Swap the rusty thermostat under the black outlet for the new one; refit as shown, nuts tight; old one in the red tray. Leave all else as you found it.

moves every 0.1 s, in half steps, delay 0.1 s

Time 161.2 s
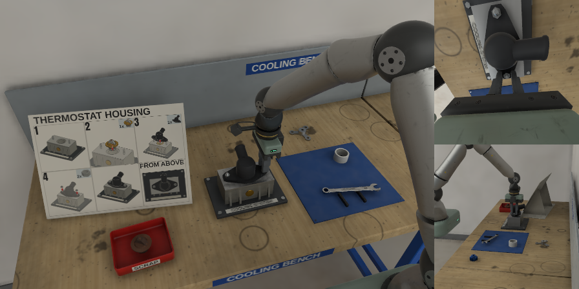C541 R532677429501600500458500591019e575559375

R500500500500388500500
R500502500500388500500e532506523
R500502500500388500500
R502500501498390499500
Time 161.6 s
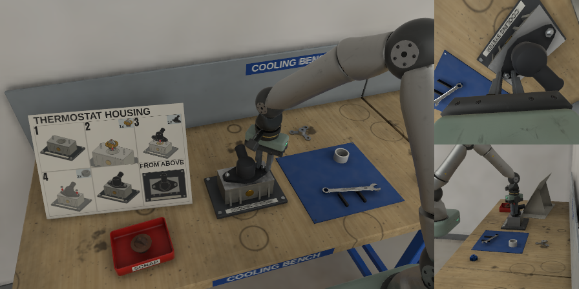C541 R532677429500600501407500538019e580560379

R500500500498390499500
R500500500500388500500
R500500500500388500500
R500500500500388500500e534514526
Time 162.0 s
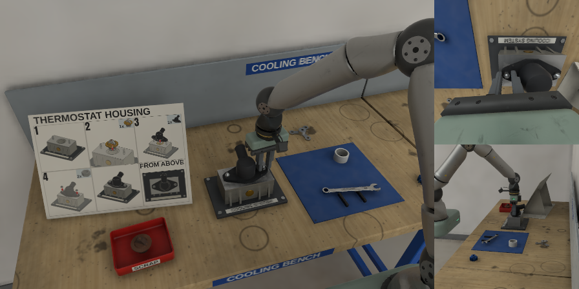C541 R532677429500600500411500454019e586562383

R500500500500388500500
R500500500500390500500
R498500499500388500500e534520526
R500502500500388500500
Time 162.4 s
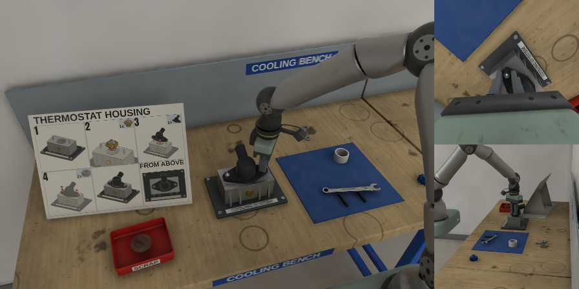C541 R532677429500600500487500401019e595566390

R502502501500390500500
R501500498500390500500
R500500500500388500500e535528528
R500500500500388500500
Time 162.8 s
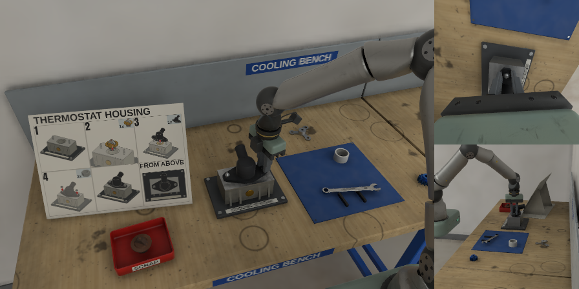C541 R532677429500600500566500425019e602572396

R500500500500400500500
R500500500500418500500
R500500500500444500481
R500502500500476500500
